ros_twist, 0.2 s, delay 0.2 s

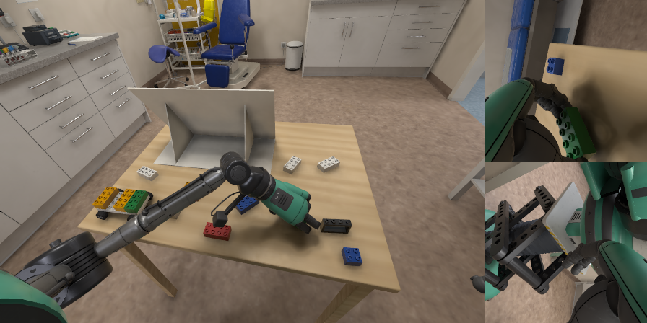R 270 -160 240, 5 47 -88, -99 11 0, 76, tips 15 1 124, 24 92 125, 6 92 125, -10 40 66, -21 39 60. L 474 35 31, 45 -18 -87, 35 94 0, 58, tips 16 -9 125, 24 -82 125, 6 -82 125, -10 -40 62, -21 -39 56. Base. Head 20 32. Camera 175 31 489, 68 29 -68, 33 -94 -7

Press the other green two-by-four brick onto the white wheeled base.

right_twist: {linear: {x: 0.000, y: 0.000, z: 0.000}, angular: {x: 0.00, y: 0.00, z: 0.00}}
right_gripper: {position: 0.076}
right_thumb: {thumb_x: 0.000, thumb_y: 0.000, thumb_z: 0.000}
right_index: {index_x: 0.000, index_y: 0.000, index_z: 0.000}
right_middle: {middle_x: 0.000, middle_y: 0.000, middle_z: 0.000}
right_ring: {ring_x: 0.000, ring_y: 0.000, ring_z: 0.000}
right_little: {little_x: 0.000, little_y: 0.000, little_z: 0.000}
left_twist: {linear: {x: 0.000, y: -0.002, z: 0.035}, angular: {x: 0.00, y: 0.00, z: 0.00}}
left_gripper: {position: 0.043}
left_thumb: {thumb_x: 0.000, thumb_y: 0.000, thumb_z: 0.000}
left_index: {index_x: 0.000, index_y: 0.000, index_z: 0.000}
left_middle: {middle_x: 0.000, middle_y: 0.000, middle_z: 0.000}
left_ring: {ring_x: 0.000, ring_y: -0.004, ring_z: -0.007}
left_little: {little_x: -0.001, little_y: -0.005, little_z: -0.009}
cmd_vel: {linear: {x: 0.000, y: 0.000}, angular: {z: 0.00}}
head: {pan: 0.00, tilt: 0.00}
